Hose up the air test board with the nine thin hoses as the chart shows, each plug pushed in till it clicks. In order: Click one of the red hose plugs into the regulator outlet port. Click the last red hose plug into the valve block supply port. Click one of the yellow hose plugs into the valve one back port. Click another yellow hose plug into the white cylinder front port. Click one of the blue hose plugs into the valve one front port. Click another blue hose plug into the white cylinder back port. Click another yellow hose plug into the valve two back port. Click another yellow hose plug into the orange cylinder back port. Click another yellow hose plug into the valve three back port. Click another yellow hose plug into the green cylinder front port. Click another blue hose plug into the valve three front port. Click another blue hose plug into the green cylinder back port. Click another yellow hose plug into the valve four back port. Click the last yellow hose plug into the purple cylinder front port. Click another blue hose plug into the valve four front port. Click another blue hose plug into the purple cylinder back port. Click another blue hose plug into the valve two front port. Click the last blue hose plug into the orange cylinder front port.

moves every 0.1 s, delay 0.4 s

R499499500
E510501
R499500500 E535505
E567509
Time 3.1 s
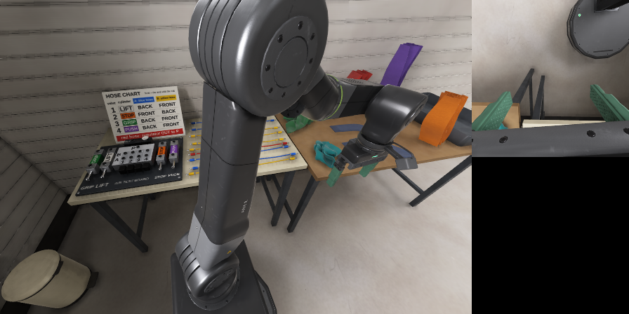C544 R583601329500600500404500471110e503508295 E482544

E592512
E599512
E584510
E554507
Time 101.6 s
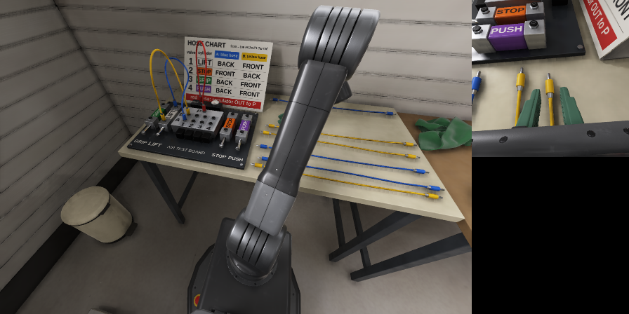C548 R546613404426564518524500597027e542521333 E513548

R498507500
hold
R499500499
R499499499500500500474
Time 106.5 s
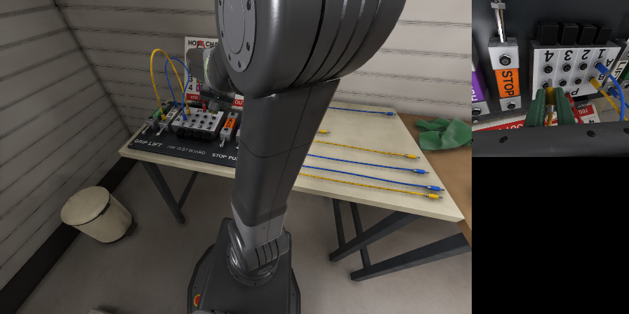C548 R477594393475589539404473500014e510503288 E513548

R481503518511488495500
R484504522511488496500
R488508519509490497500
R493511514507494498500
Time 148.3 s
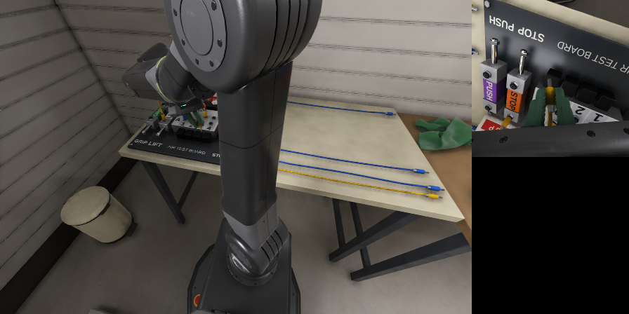C548 R461596375524595520404526494014e497505296 E513548

R450500515512513503500
R452499519513513503500
R456496525513513503500
R461494530513512502500
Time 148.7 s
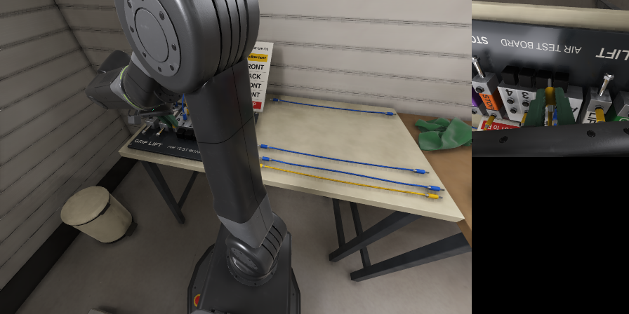C548 R441597377523592531403520515014e488507300 E513548

R469495537513512502500
R479498540512511501500
R490505532510508500500
R497511521507505500500
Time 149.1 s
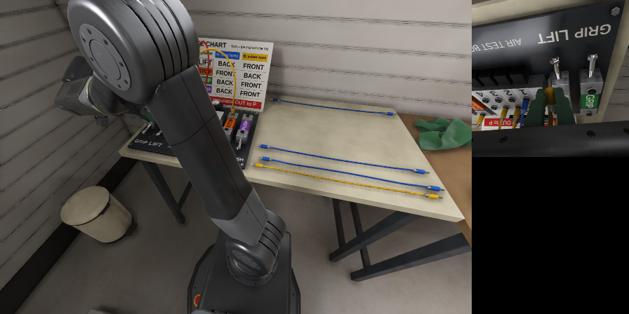C548 R417596387528585544409510540014e466517309 E513548

R501511510
R502509503501501500500
R501505499
hold
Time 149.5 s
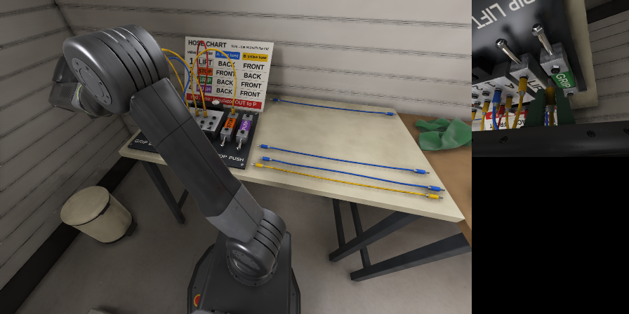C548 R409596401535578551416502554014e457524315 E513548

R501499499
hold
hold
hold
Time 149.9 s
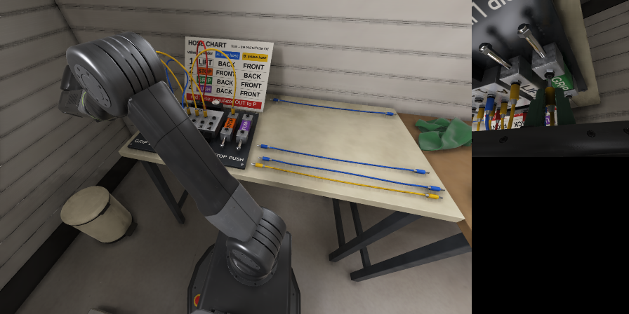C548 R409601404536577553417500556014e455527318 E513548

R501499500
R502499500
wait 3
R500500500
R500502501
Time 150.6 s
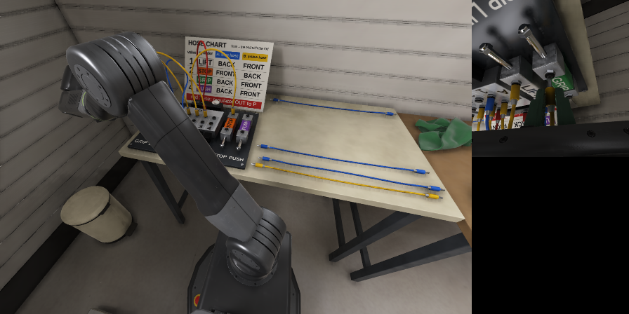C548 R410601404536577553417500556014e456526317 E513548

R501503501
R501504500
R501505499
R500505499
R501506500
R501507500
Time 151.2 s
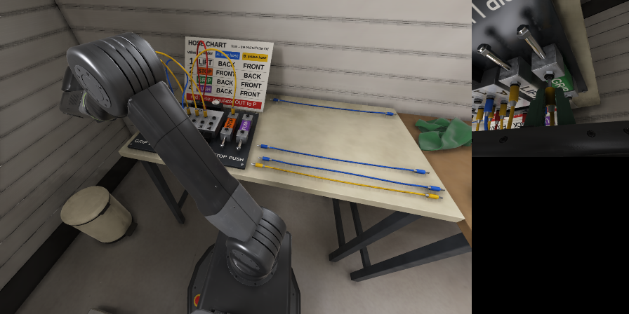C548 R410602404536577553417501556014e455527318 E513548

R501508500
R501508500499499501500
R501509501
R501511501
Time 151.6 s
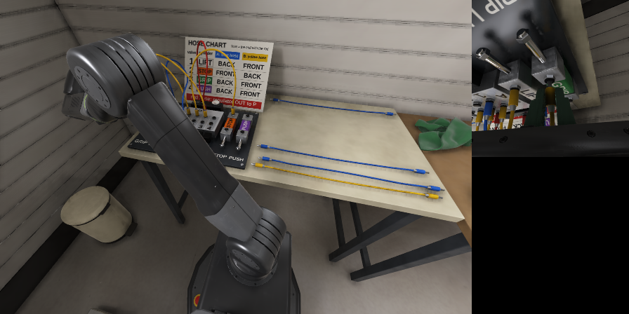C548 R409603404536576553417500556014e455527318 E513548

R501512501
R501514501
R501513501
R501515501
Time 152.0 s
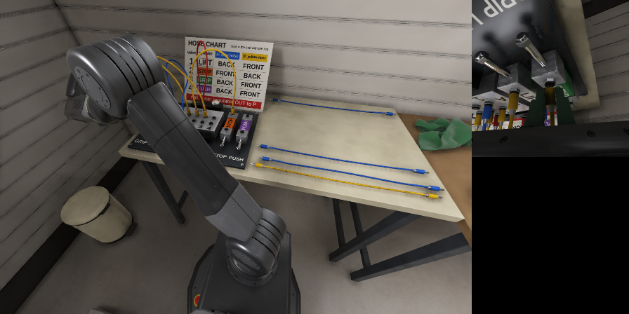C548 R409605404535576554417500555014e454527319 E513548

R501500501499500501500
R501500501498500501500
hold
hold
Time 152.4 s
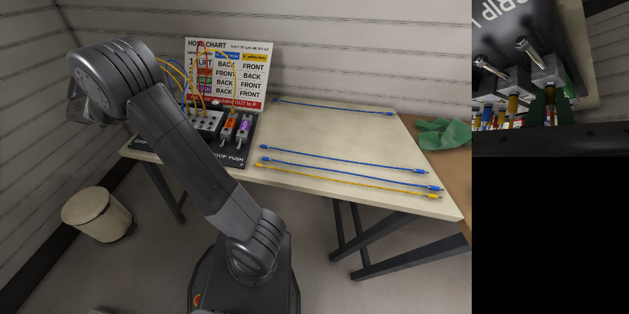C548 R409606405536576554417500555014e453528319 E513548

hold
hold
R501500500499500501513
hold
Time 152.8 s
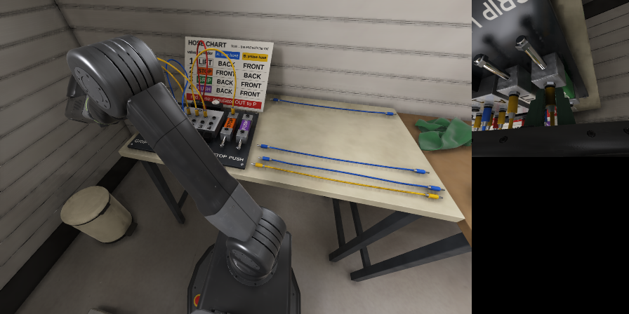C548 R410606404536577553417500556014e454528318 E513548

hold
hold
hold
R500499498
R498497495
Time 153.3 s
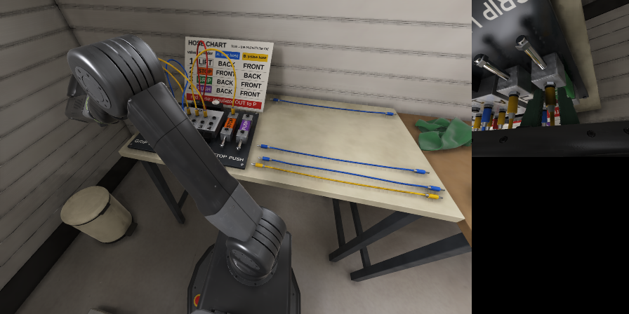C548 R410606404535577553417500556027e454527318 E513548

R496494491
R495490484500500502500
R498488476499501504500
R512489471499501508500
R528492472499501512500
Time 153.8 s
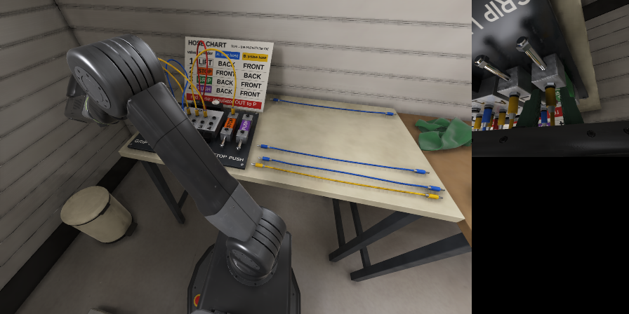C548 R409606403535577553417500556027e454527318 E513548

R541493476499502514500
R547496481498503514500
R549497485499503514500
R550498488499504514500
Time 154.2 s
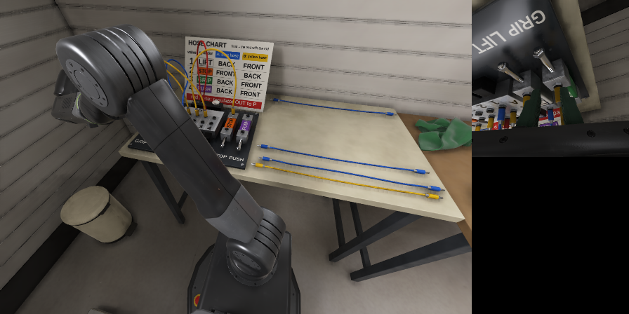C548 R410602394530580552417495556027e460521312 E513548

R551498491499505515500
R551498494498505515500
R552499497498506514500
R552500499498507514500
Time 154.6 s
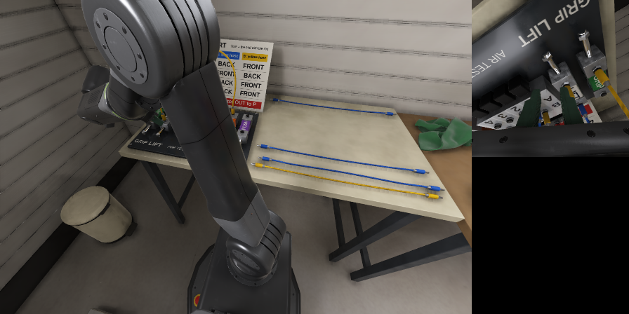C548 R429599385514585550422478559027e482509301 E513548

R552500502498508515500
R552499505498509515500
R551500509497509514500
R550501512496509514500
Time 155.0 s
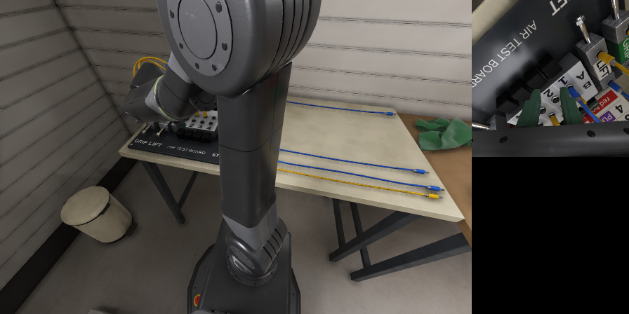C548 R454599382496588548436461567027e507503289 E513548

R549500516496510514500
R549500519495510514500
R547501523494510514500
R545501526494510513500
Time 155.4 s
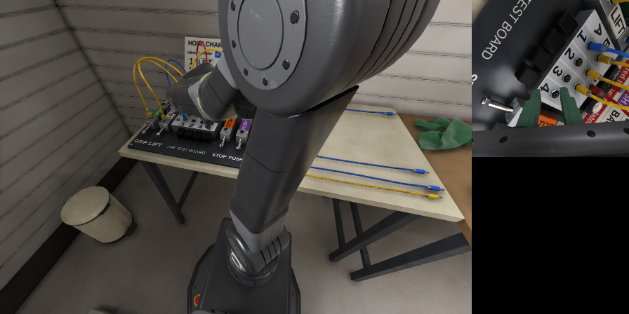C548 R474599384483587546454452574027e513503282 E513548

R544500529494510513500
R542500531493510513500
R541500533493510512500
R540500534493509512500
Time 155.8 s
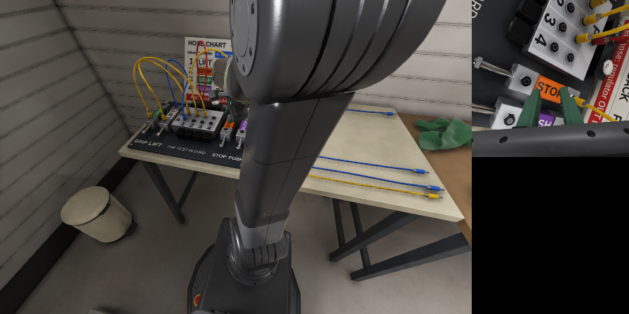C548 R495599392470585544477449583027e512503286 E513548

R538500535493508512500
R537500536492508511500
R537501536492507511500
R537502536493506511500
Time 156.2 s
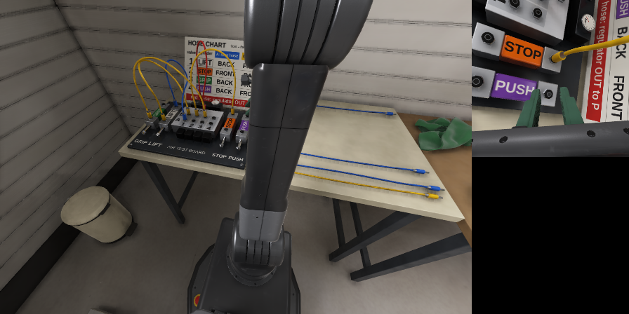C548 R514599405460582540500456590027e515505303 E513548

R536502536493506511500
R535502536493506511500
R535504536493505510500
R535506537493504510500
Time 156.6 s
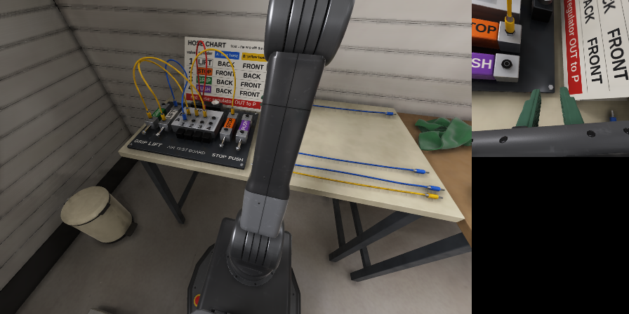C548 R531600421450579536518469593027e525512324 E513548

R534508538494503510500
R532510537495503509500
R523514532496503508500
R513516525497502507500
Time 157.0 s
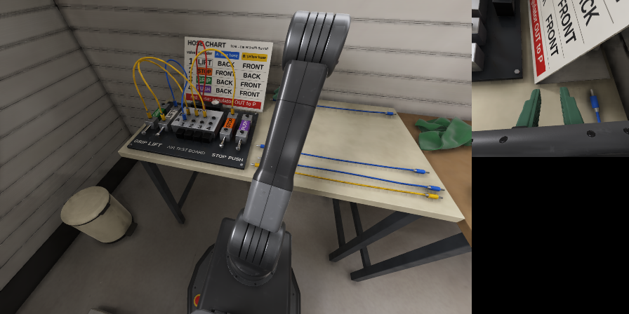C548 R550602440439573531531486594027e541530348 E513548

R504514515498501504500
R498509507
R497503502
R498501500
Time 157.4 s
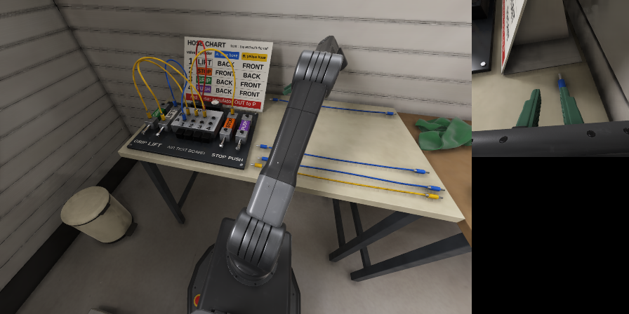C548 R562607455430566528535498594027e553551362 E513548

hold
hold
hold
hold
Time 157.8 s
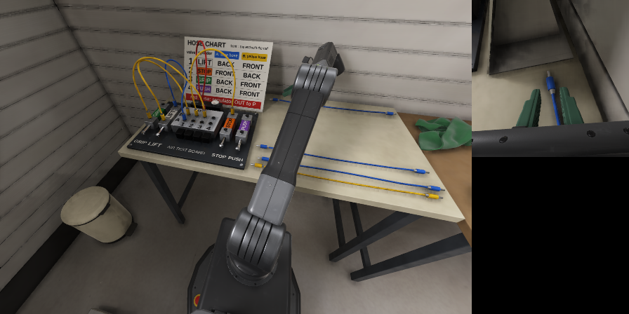C548 R562611458429565527536500593027e553554364 E513548

R498498499
hold
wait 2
R492504502500500501500
R486509505
